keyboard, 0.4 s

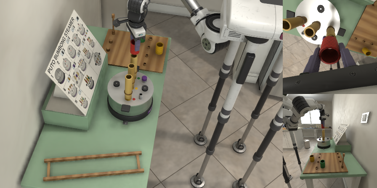R 27 1129 1211, 0 100 0, -37 0 93, 42. Base. Camera 1481, 4 77 63, 100 -5 0

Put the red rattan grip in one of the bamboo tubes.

> a2 r16 s87 x10
